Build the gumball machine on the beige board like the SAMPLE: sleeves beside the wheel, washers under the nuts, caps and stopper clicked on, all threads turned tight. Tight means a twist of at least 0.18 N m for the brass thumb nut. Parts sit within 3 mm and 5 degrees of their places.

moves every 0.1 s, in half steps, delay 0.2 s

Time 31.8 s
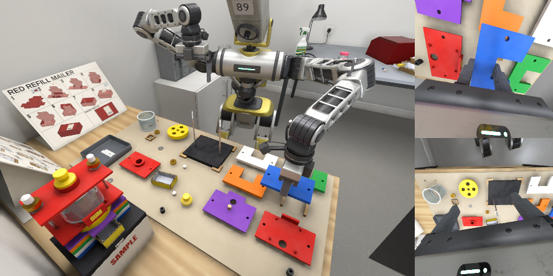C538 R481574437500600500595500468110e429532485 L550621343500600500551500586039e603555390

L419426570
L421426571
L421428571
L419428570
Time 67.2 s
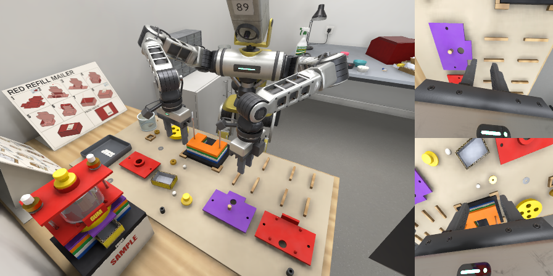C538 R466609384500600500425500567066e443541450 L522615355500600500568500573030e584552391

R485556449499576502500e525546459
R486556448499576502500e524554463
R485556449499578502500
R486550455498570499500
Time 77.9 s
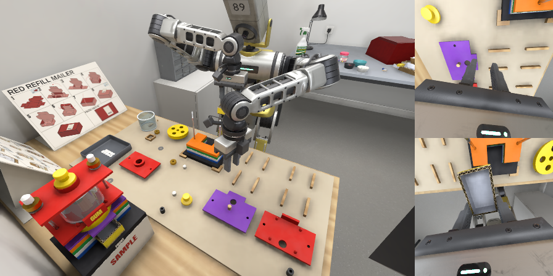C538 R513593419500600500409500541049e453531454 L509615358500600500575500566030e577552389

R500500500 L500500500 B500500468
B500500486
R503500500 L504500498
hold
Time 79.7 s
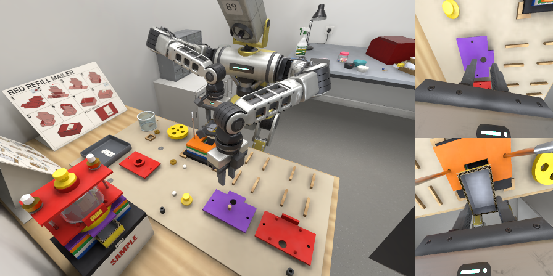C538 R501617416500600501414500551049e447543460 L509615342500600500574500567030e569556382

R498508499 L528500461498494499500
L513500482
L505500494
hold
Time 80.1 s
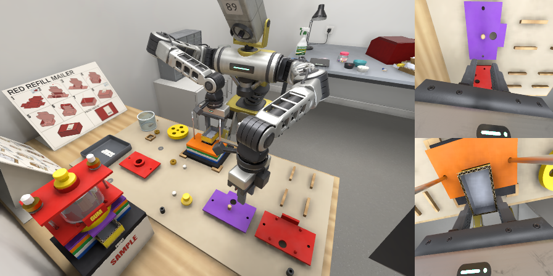C538 R500623415500600500414500551049e447546458 L520615328500600500569500573030e568560381

hold
R500506500
R500512500
R499514502
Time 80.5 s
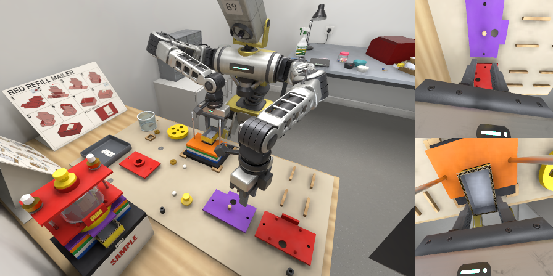C538 R500623415500600500414500551049e447546458 L520615327500600500568500573030e568560381

R499512502
hold
R500502500
hold
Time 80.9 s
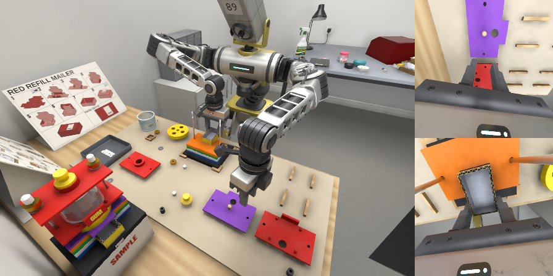C538 R500626415500600500414500552049e447547457 L520615327500600500568500573030e568560381

hold
R500514500
R500526500
R500532500
R500534500
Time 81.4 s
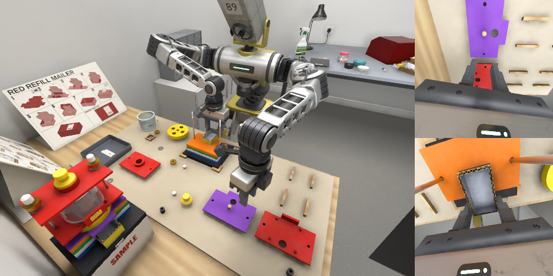C538 R500627415500600500414500552049e447548457 L520615327500600500568500573030e568560381

R500532500
R501528498498498499500
R500516500
hold
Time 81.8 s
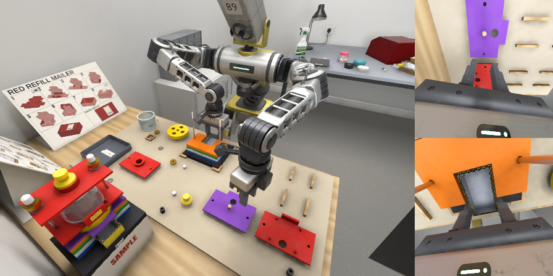C538 R500634415500600500414500551049e447552455 L520615327500600500568500573030e568560381

hold
R500500500500500500511
hold
hold
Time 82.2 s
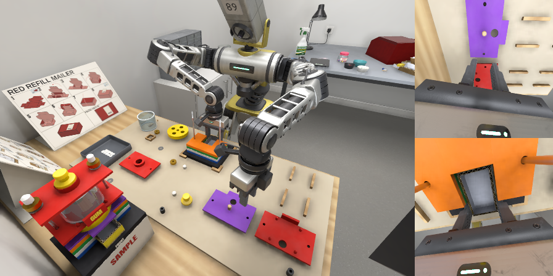C538 R500636415500600500414500551049e447553455 L520615327500600500568500573030e568560381

hold
R500488500 L493508502
R500468500e505476506 L483524510
R500436500e500462517 L469542519
R500406500 L458558526
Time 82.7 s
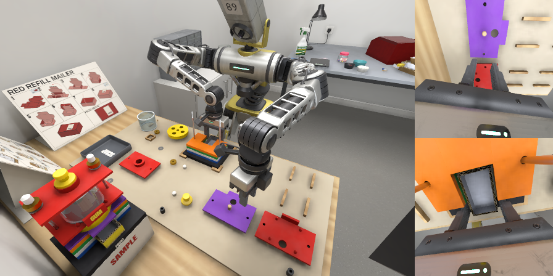C538 R500635415500600500414500551060e447552455 L520616327500600500568500573030e568560381

R498386499 L458558526
R500376497 L467548521
R501372498 L480528510
R500372497
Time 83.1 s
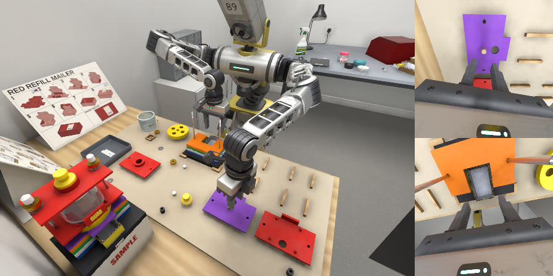C538 R500617415500600499414501551060e446543460 L512626332501600500569500573030e564565382

R484388481495498504472
R462416450486492505500 L500500500
R441460422478486506500
R428510405472482507500e487518498
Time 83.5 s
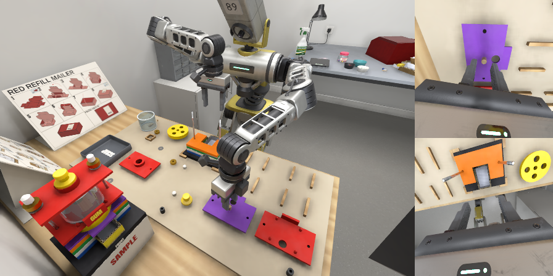C538 R499590413499600498413501550048e448534465 L510630334500600500568500573030e562567382

R425544400471482509500
R426554398470482510500
R427556399468480509500
R426556401468480509500
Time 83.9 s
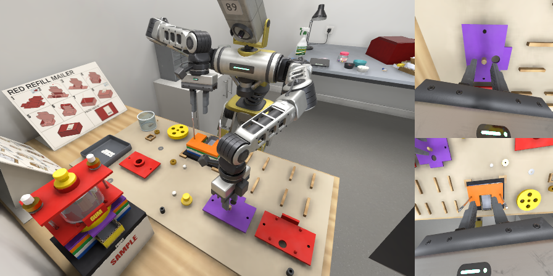C538 R485589395496598480408504539032e446536465 L509630334500600500568500573030e562567382

R426556401470482507500
R429556401470482507500
R429556401468480509500
R429554401468480509500
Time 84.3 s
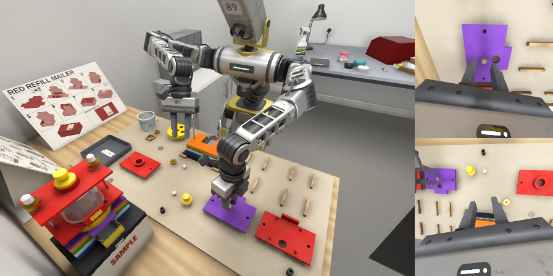C538 R469600374495591459403506525032e442547462 L510630334500600500568500573030e562567382

R431552405470482510500
R436550408471482509500
R447542424475486507500
R461530444482490504500
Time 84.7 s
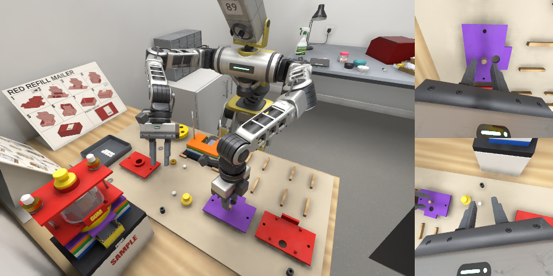C538 R454611353496580440401503510032e442561456 L510630334500600500568500573030e562567382

R479518467488494503500
R493508485
R499502494
hold
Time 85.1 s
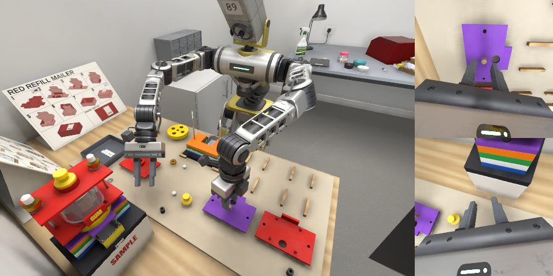C538 R445618341499571430400500502032e446572451 L510630334500600500568500573030e562567382

hold
L500514500
L502526501
L502530501
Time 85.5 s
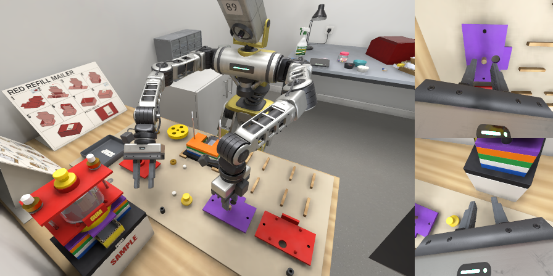C538 R445618340499571429400500502032e447573451 L510630334500600500568500573030e562567382

L500526500
L500516500
hold
hold
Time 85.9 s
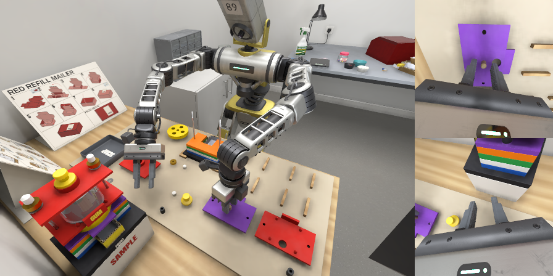C538 R445618340499571429400500502032e447573451 L510636334500600500568500573030e562569382

hold
L500500500500500500477
hold
hold
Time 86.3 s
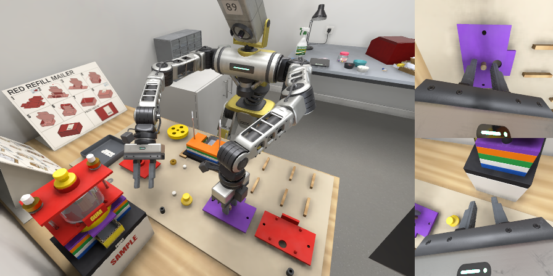C538 R445618340499571429400500502032e447573451 L510636334500600500568500573030e562570382

hold
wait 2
L500478500
L499452504
L492426524e516446502
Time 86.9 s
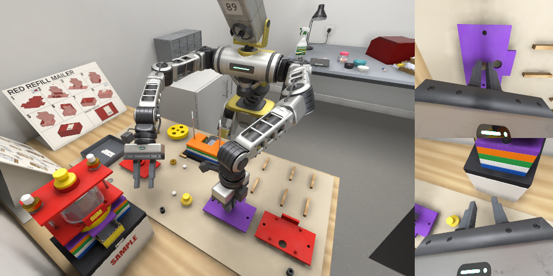C538 R445618340499571429400500502032e447573451 L510636334500600500569500573011e562570382

L486412549e525432503
L482404569e527428507
L480404577e523432512
L480404582
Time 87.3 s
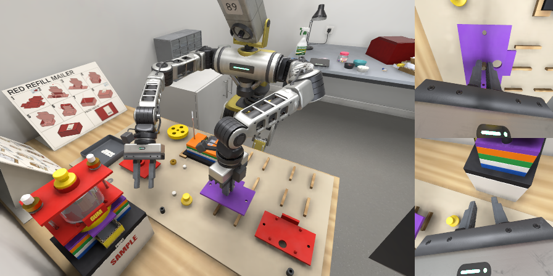C538 R445618340499571429400500502032e447573451 L508620341500600499568500573011e566560382

L478406583
L477410585
L476414589
L475428598
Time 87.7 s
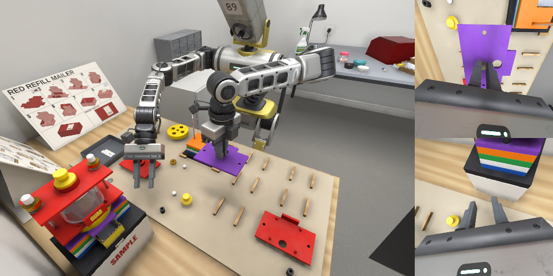C538 R445618340499571429400500502032e447573451 L503599358500600499568500573011e570546385

L472446609
L470474615e484462528
L470494612
L474506595
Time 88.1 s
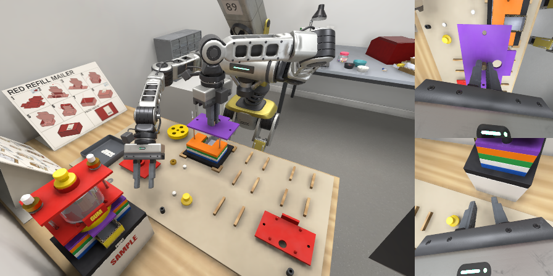C538 R445618340499571429400500502032e447573451 L498586380500600499568500573011e569536391

L480512575
L487518548
L493520527
L496514512
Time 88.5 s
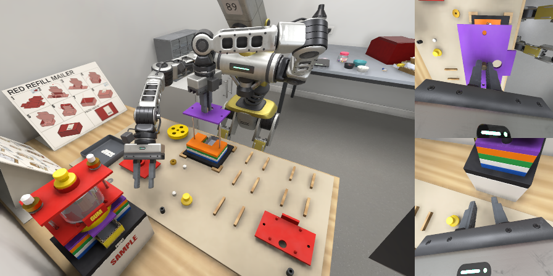C538 R445618340499571429400500502032e447573451 L493587399501600499568500573011e565531395

L499506504
hold
hold
L500504500
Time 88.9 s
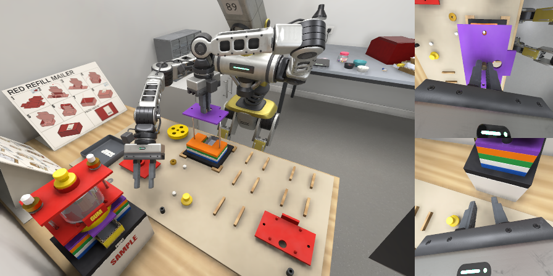C538 R445618340499571429400500502032e447573451 L492590401500600500568500573011e564532395

L500508500
L500516500
L501524498
L501528498500498500500
L500528500
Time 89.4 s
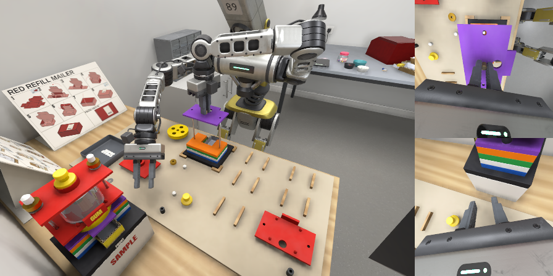C538 R445618340499571429400500502032e447573451 L492591402500600500568500573011e564532395

L500528500
L500524500
L500514500
L500506500
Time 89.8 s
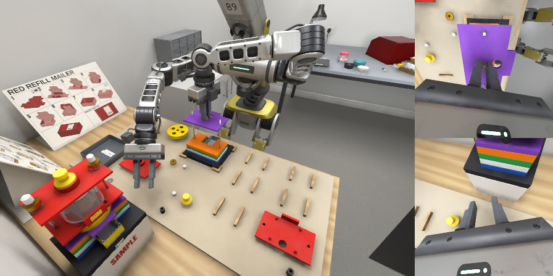C538 R445618340499571429400500502032e447573451 L492598401500600500568500573011e563535394

hold
hold
L500492500
L500484500
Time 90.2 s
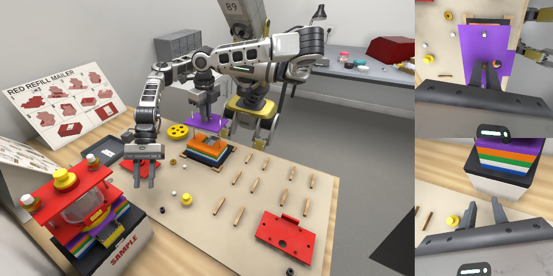C538 R445618340499571429400500502032e447573451 L492599401500600499568500573011e563535393

hold
L500494500
hold
hold
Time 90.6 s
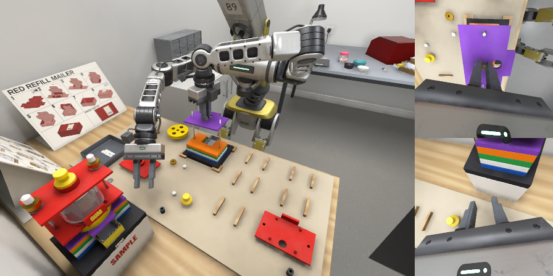C538 R445618340499571429400500502032e447573451 L492597401500600500568500573011e563535394

L500502500504500505500e510498497
L498504499507502508500
L500508497505502506500
L500514500503500502500
hold
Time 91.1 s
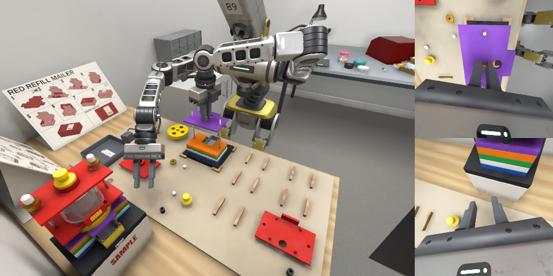C538 R445618340499571429400500502032e447573451 L492598401497600503568500573011e565535393

L500506500
hold
hold
L500492500
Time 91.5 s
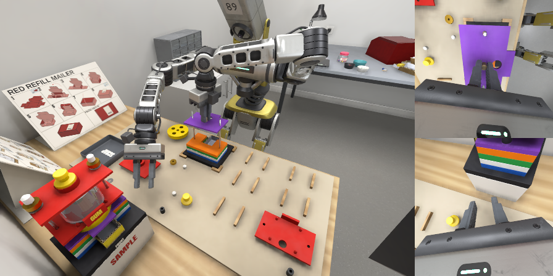C538 R445618340499571429400500502032e447573451 L492599401497600503568500573011e565536392

L502484501
hold
L500494500
hold
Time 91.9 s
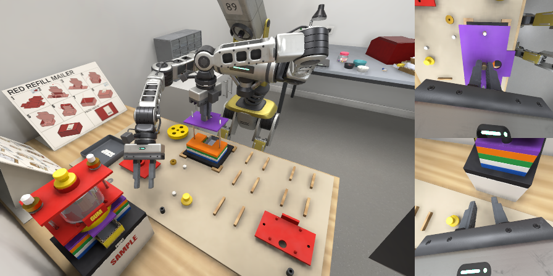C538 R445618340499571429400500502032e447573451 L492597401496600503568500573011e565535392

hold
L500484500
L500470500
L500464500
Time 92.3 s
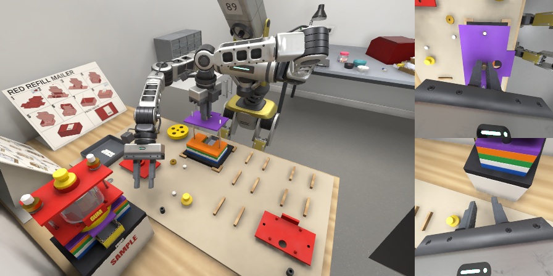C538 R445618340499571429400500502032e447573451 L492597401496600504568500573011e565535392

L500470500
L500482500
hold
hold
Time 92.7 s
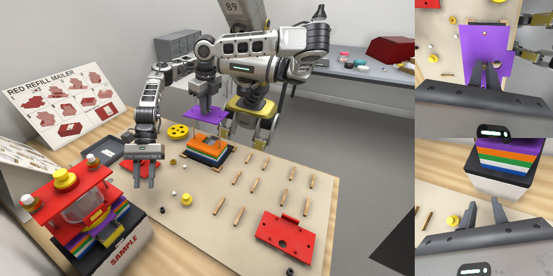C538 R445618340499571429400500502032e447573451 L492590401496600503568500573011e566533394

L500500500
L500496500
L498476499
L496456489
L477458453
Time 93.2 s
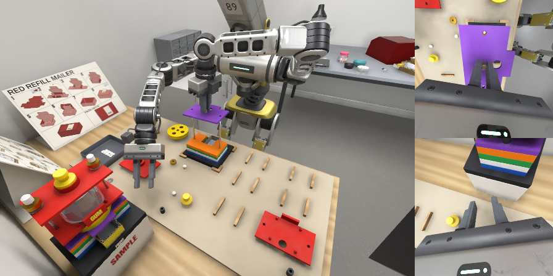C538 R445618340499571429400500502032e447573451 L492589401496600504568500573011e566533394

L461478414
L475518392e466534492
L502554390500500503500e495540476
L526578397
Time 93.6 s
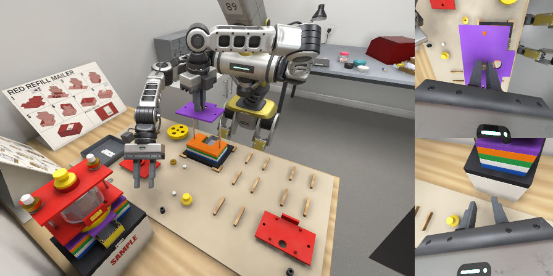C538 R445618340499571429400500502032e447573451 L486582389496600504568499573011e561534395

L538588404500500503500
L544592410
L545590412502500501500
L545590412502500501500
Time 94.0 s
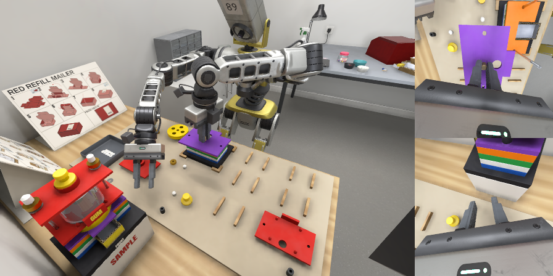C538 R445618340499571429400500502032e447573451 L492599367495600505568500573011e563544389

L545590412500498503500
L544588413500498503500
L543584418
L534572433
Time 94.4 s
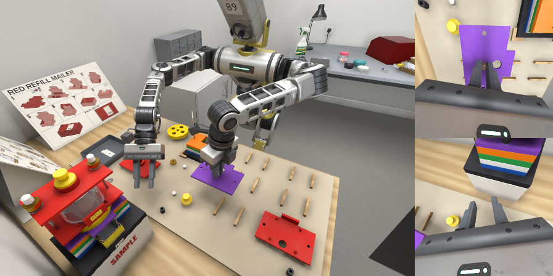C538 R445618340499571429400500502032e447573451 L502618349493600506568500573011e567556382

L524556451500500500500
L514542468
L509536482
L503520492
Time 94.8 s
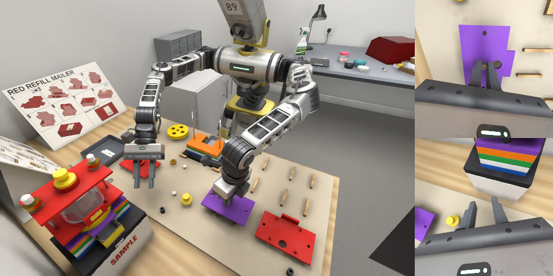C538 R445618340499571429400500502032e447573451 L509633335493600507568500573011e565568381

L501506498
hold
hold
L500502500500500500513
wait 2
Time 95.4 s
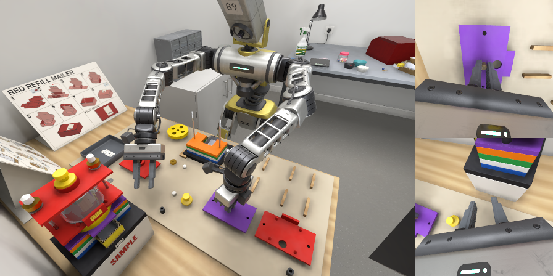C538 R445618340499571429400500502032e447573451 L510636334493600507568500574011e563571381

hold
L499488502
L500470500
L500464500495500496506
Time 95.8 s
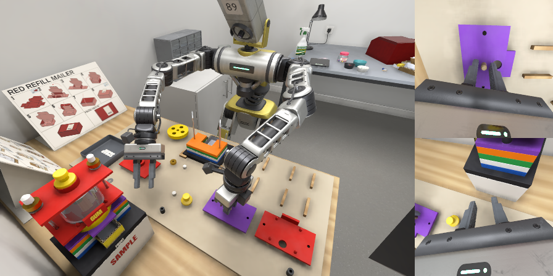C538 R445618340499571429400500502032e447573451 L510637334493600507568500573024e563572381

L500472500488500489500
L500486500488502486500
hold
hold
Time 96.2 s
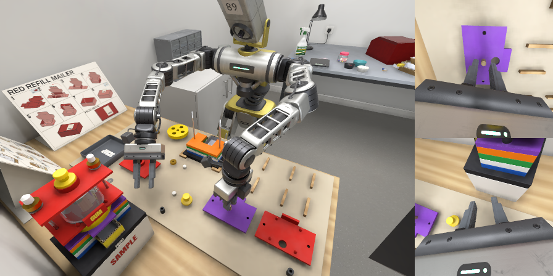C538 R445618340499571429400500502032e447573451 L510631334496600503568500573024e564567382

L501500498
hold
L500500500
hold
